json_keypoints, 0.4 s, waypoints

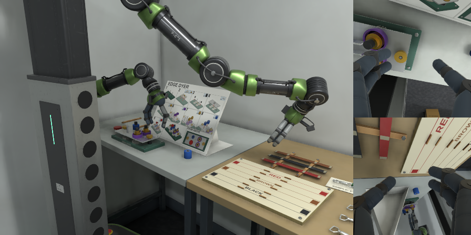R 302 -669 115, -29 48 -83, -95 -22 21, 51, tips 0 -35 145, 12 33 146, -12 33 147. L 230 -162 117, 0 2 -100, -8 -100 -2, 65, tips 0 42 146, 12 -40 147, -12 -40 147. Base. Camera -750 -937 500, 80 54 -28, 56 -83 -1
{"right": {"points": [336.4, -726.5, 214.0, 335.3, -661.1, 107.4, 267.7, -676.4, 122.2], "thumb": [0.0, -34.7, 145.2], "index": [11.5, 33.4, 146.5], "middle": [-11.5, 33.2, 146.7]}, "left": {"points": [230.6, -164.6, 237.1, 227.0, -204.5, 116.3, 233.8, -119.9, 117.9], "thumb": [0.0, 41.8, 145.6], "index": [11.5, -40.3, 146.6], "middle": [-11.5, -40.2, 146.5]}, "base": [0.0, 0.0, 0.000]}

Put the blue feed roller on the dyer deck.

{"right": {"points": [336.3, -726.5, 213.7, 335.3, -660.9, 107.1, 267.5, -676.3, 122.0], "thumb": [0.0, -34.4, 145.2], "index": [11.5, 33.5, 146.5], "middle": [-11.5, 32.6, 146.7]}, "left": {"points": [201.9, -334.2, 201.3, 185.3, -369.6, 80.1, 221.9, -292.3, 82.7], "thumb": [0.0, 42.0, 145.9], "index": [11.5, -40.8, 146.6], "middle": [-11.5, -41.2, 146.4]}, "base": [0.1, -0.1, 0.000]}
